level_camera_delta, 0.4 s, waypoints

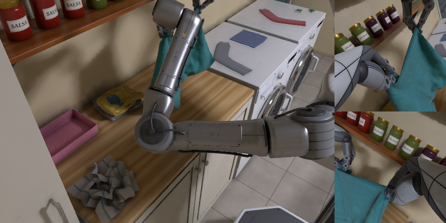R 121 436 1083, -32 95 -5, -87 -27 42, 0, tips 19 49 131, 18 62 135, 6 58 135, -11 55 132. L 3 482 957, 4 94 34, 19 32 -93, 0, tips 19 -52 132, 27 -62 137, 6 -59 136, -11 -52 131. Base. Camera 915, 0 67 75, 100 0 0

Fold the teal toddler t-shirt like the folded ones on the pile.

R497494494507504497500t503528484i503478490m500491495r500500500 L509534505500506488500t503471483i493528487m500512494r500499500 B500500500
